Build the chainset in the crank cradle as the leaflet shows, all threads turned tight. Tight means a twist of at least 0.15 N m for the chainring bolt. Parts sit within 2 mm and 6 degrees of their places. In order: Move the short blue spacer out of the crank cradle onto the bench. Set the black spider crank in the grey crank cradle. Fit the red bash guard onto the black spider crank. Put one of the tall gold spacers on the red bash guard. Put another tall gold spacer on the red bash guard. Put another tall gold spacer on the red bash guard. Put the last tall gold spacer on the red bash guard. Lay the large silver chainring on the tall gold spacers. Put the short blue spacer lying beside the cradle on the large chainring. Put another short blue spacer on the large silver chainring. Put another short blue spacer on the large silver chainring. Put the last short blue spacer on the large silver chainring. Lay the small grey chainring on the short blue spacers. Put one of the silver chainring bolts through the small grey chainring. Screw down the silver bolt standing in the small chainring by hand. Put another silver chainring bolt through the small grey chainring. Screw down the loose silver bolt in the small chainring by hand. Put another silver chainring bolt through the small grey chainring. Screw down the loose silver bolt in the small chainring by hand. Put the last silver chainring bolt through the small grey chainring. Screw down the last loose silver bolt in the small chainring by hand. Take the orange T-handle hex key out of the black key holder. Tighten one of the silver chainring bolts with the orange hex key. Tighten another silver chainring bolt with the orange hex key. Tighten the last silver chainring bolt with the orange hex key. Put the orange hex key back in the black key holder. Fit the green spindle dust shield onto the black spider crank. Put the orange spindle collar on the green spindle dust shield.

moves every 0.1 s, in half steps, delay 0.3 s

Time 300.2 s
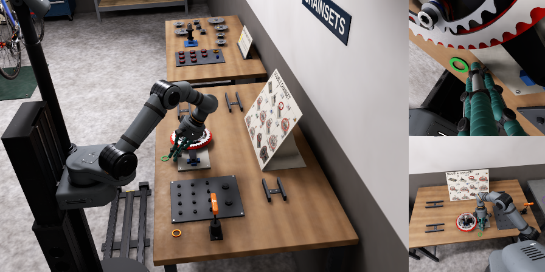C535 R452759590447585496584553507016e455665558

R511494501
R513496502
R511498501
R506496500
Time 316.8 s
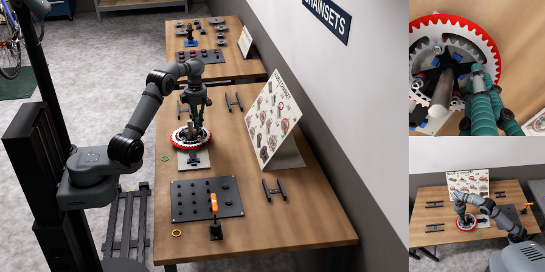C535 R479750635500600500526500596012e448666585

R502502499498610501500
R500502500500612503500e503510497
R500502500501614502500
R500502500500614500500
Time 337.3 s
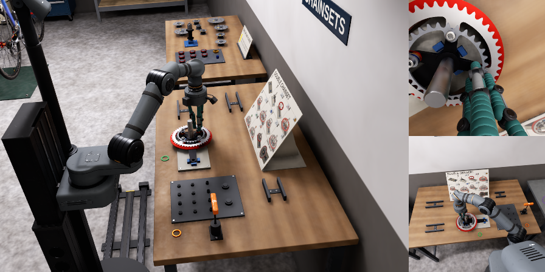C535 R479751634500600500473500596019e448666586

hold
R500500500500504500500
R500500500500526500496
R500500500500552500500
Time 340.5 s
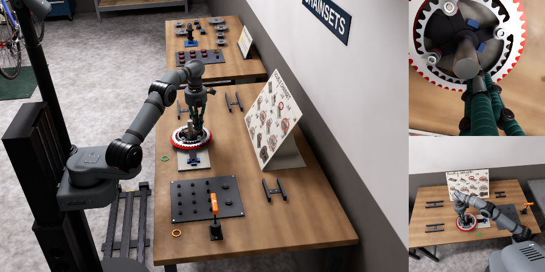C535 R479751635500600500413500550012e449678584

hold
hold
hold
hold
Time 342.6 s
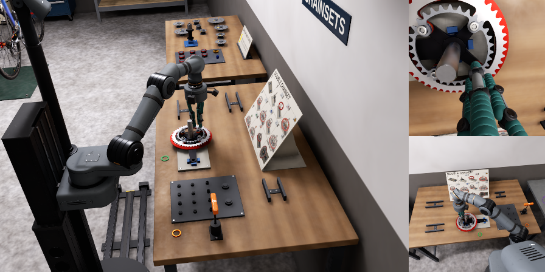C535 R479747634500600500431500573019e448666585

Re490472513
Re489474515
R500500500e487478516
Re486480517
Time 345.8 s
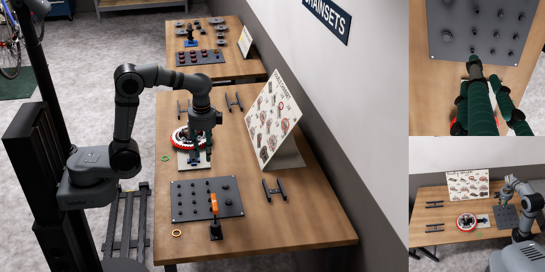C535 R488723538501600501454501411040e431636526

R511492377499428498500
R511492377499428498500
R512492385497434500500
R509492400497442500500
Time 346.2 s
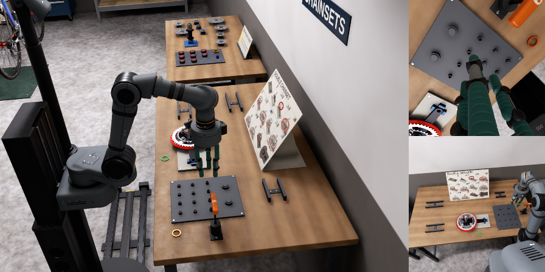C535 R491721507500600501514501401040e432637512

R507498431499458498500
R503502458499474498500
R503502482
hold
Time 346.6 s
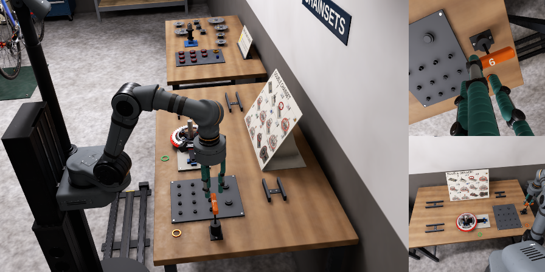C535 R493720485500600501553501415040e436640501

hold
hold
R496512501
R493524504
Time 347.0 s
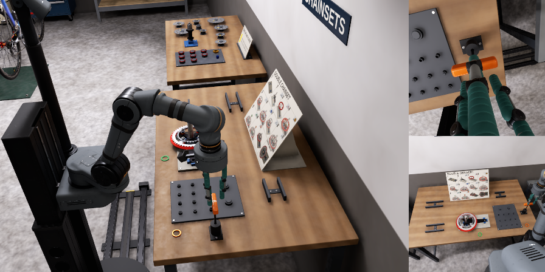C535 R493720483500600500557500418040e436641500

R495530504
R498532501
R500530500
R500524500
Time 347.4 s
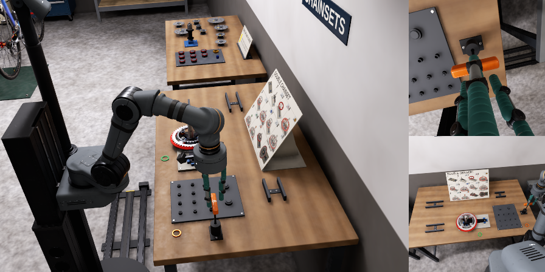C535 R492724483500600500557500418040e436640500

R500514500
hold
hold
R500500500500500500460
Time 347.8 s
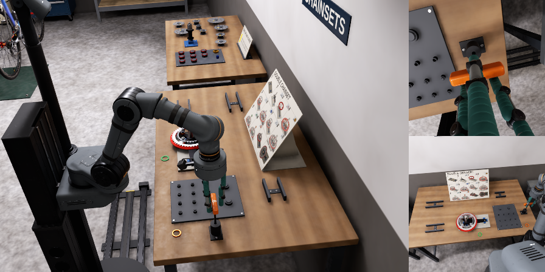C535 R492729483500600500557500418040e437641500

hold
hold
hold
hold
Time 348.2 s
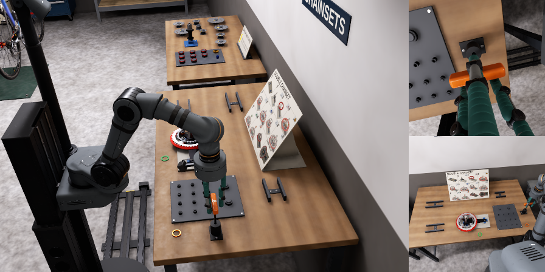C535 R492730483500600500557500418037e437641500

hold
hold
hold
hold
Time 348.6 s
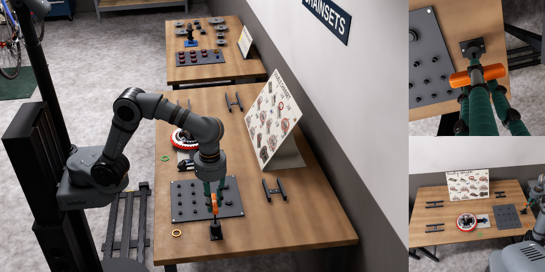C535 R492730483500600500557500418028e437641500

hold
R500484500
R500468500
R498458501
R498454501
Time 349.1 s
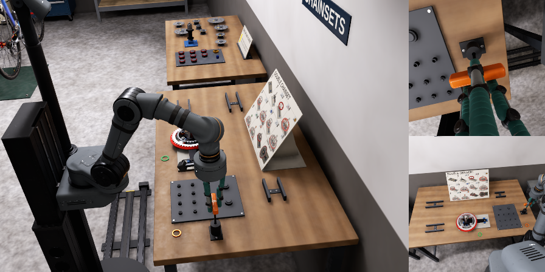C535 R492729483500600500557500418027e436641500

R500454506500498500500
R499460517500492500500
R496476551500476500500
R494490582500458500500
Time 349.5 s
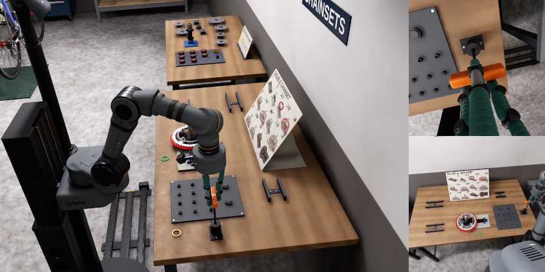C535 R492720483501600500557500418027e435640501

R492496607498446501500
R491498618498442501500
R489498620501440502500
R491498618501440502500
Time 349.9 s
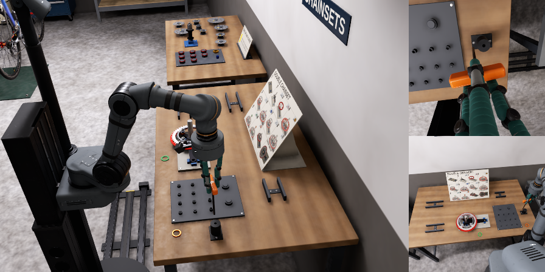C535 R491715500501600499578499438027e431638508

R491498618501440502500
R491498618501440502500
R491498618503440500500
R491496618502440499500
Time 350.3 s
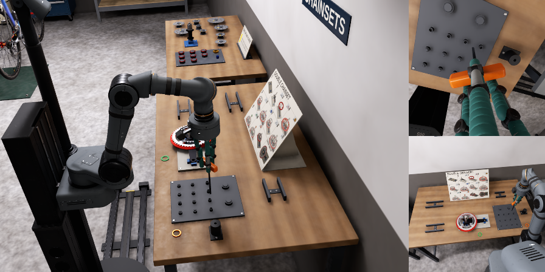C535 R489715523500600499596499474027e430636518

R489496620502440499500
R491496621501440502500
R492498620501440502500
R492498620502440499500
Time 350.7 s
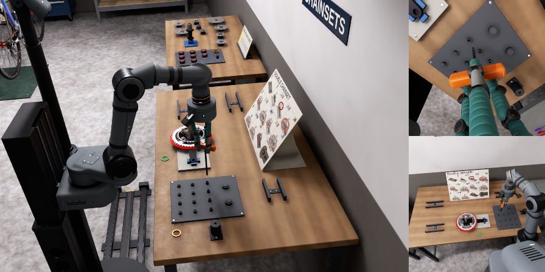C535 R487714549501600499598500520027e432637529

R491496618502440499500
R491496618502442499500
R492498620502442499500
R493498617501440502500
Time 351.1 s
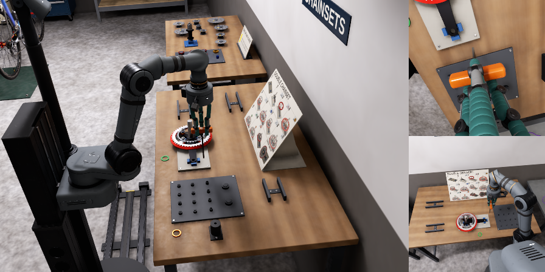C535 R484713580500600499575500566027e437639544

R493498606500446500500
R494498592502454499500
R495500565502466499500
R497502539502480499500
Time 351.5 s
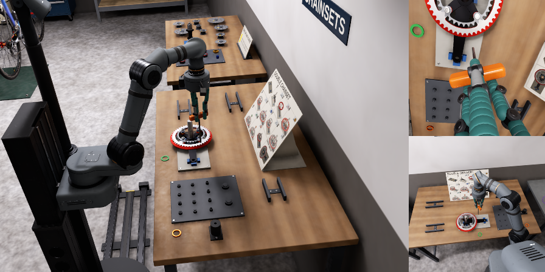C535 R483713605499600499539501592027e442645563

R499502517503492500500
hold
hold
hold
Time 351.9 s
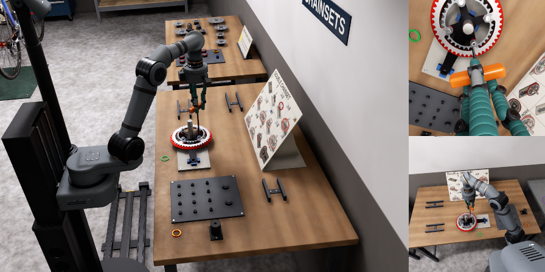C535 R482713615500600500523500597027e443648571

R500502500
R500504500499500498500
R500508500496500498500
R500510500496502498500
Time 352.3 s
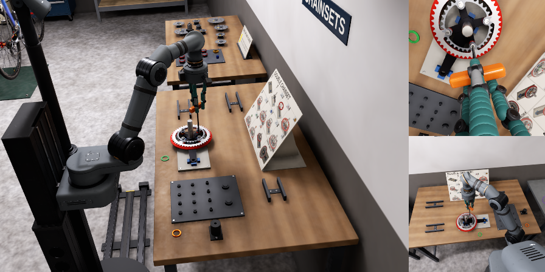C535 R482713615500600500523500597027e443648571

R501510502496502498500
R500510500
R500508500
R500506500
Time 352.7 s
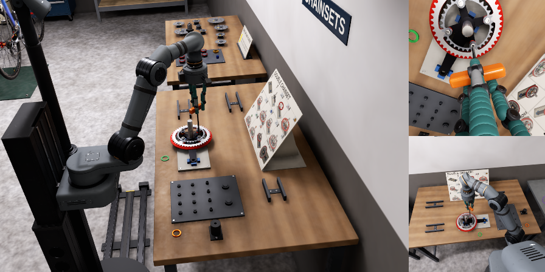C535 R482716615501600497523502597027e443648572

R500506500
R500504500
R500504500
R500500500
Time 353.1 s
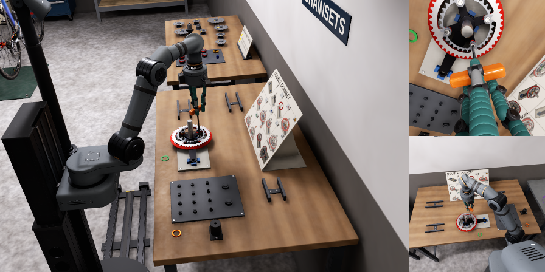C535 R482717615501600497523502597027e443648572

hold
hold
hold
hold
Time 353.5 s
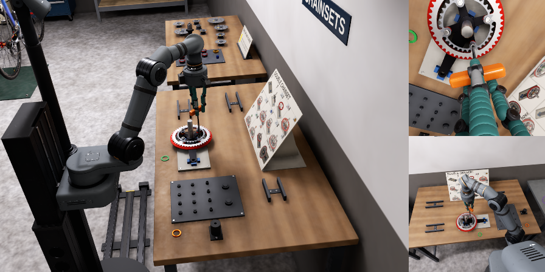C535 R482717615501600497523502597027e443648572

hold
R500498500501500502500
R500494500504500502500
hold
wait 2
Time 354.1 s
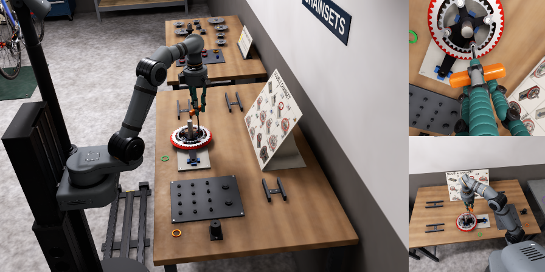C535 R482717615501600498523501597027e443648571

hold
hold
R500502500
R500504500
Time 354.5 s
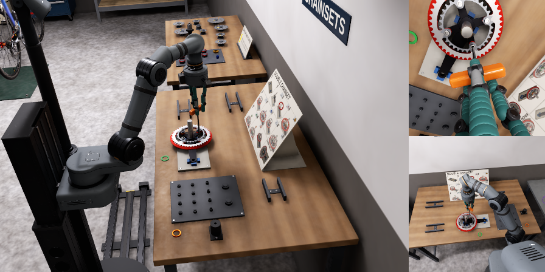C535 R482717615500600499523501597027e443648571

R500504500
R500502500
R500502500
R500504500
R500506500
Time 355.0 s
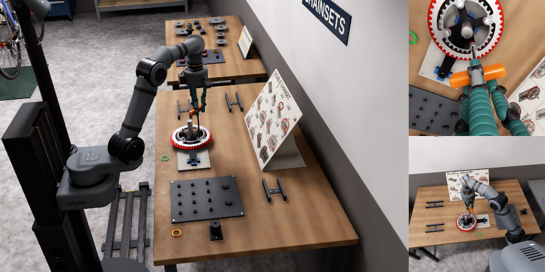C535 R482717615501600499523501597027e443648571

R500500500
hold
hold
hold
hold
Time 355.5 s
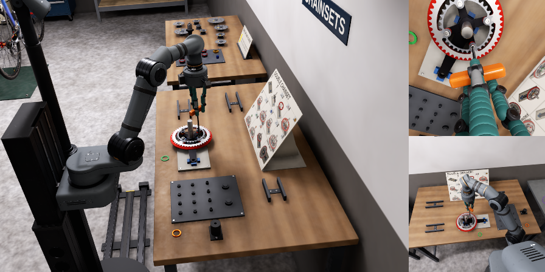C535 R482717615501600499523501597027e443648571

hold
R500496500
R502494499
hold
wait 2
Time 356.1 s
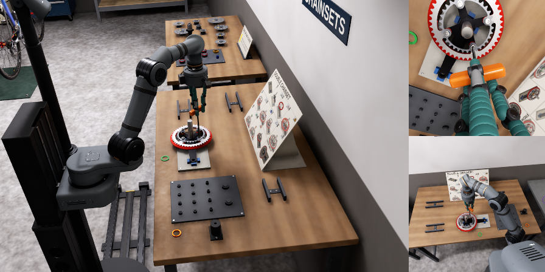C535 R482717615500600499523501597027e443648571

hold
R500502500
hold
R500502500
R500504500
hold
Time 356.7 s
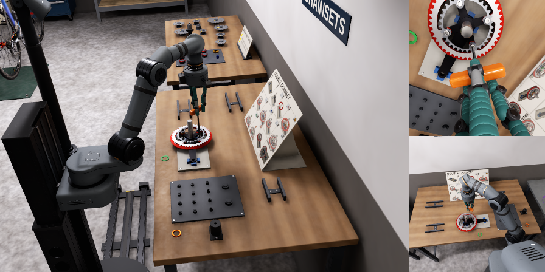C535 R482717615500600499523501597027e443648571

R500500500
hold
hold
hold
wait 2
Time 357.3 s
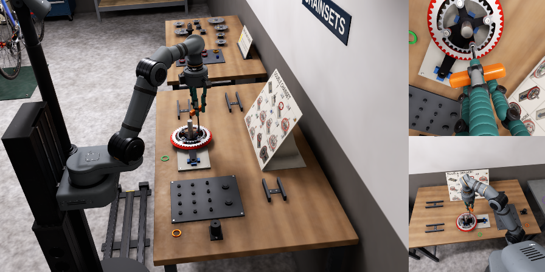C535 R482717615500600499523501597027e443648571

R500492500
R500486500
R500484500
R500486500
R500490500
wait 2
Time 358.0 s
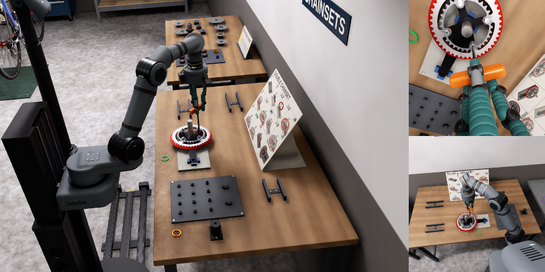C535 R482715615501600499523501597027e443648571

hold
R500502500497500500500
R500506500497502500500
R498508501497504500500
R499508498499504498500
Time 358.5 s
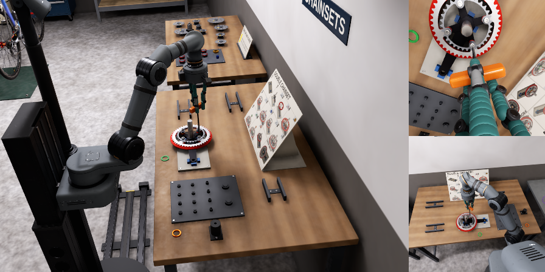C535 R482714615501600499523501597027e443648572

R499508498499502498500
R500508500
R498508501
R500506500
